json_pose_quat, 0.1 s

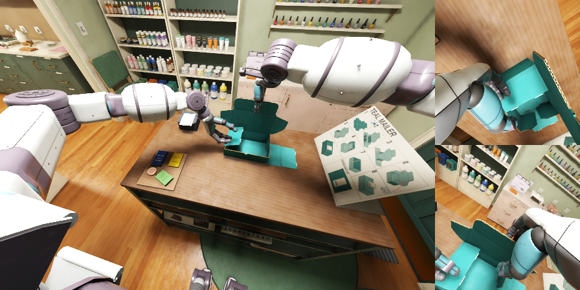R 707 -12 288, 1 0 -100, 100 2 1, 55, tips 21 20 153, 30 96 155, 6 96 154. L 646 86 139, 3 -94 -33, 1 -33 94, 51, tips 21 -22 154, 30 -94 155, 6 -93 154. Base. Head 14 49. Camera 109 21 660, 64 16 -75, 25 -97 0
{"right": {"position": [0.707, -0.012, 0.288], "rotation": [0.003, 0.699, 0.715, 0.002], "gripper": 0.055, "thumb": [0.021, 0.020, 0.153], "index": [0.030, 0.096, 0.155], "middle": [0.006, 0.096, 0.154]}, "left": {"position": [0.646, 0.086, 0.139], "rotation": [0.579, 0.815, 0.013, 0.011], "gripper": 0.051, "thumb": [0.021, -0.022, 0.154], "index": [0.030, -0.094, 0.155], "middle": [0.006, -0.093, 0.154]}, "base": [0.000, 0.000, 0.000], "head": [0.251, 0.848]}

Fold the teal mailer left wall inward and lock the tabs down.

{"right": {"position": [0.709, -0.014, 0.286], "rotation": [0.002, 0.699, 0.715, 0.002], "index": [0.030, 0.095, 0.155]}, "left": {"position": [0.646, 0.081, 0.131], "rotation": [0.586, 0.810, 0.013, 0.011], "gripper": 0.057, "middle": [0.006, -0.106, 0.156]}, "head": [0.249, 0.846]}
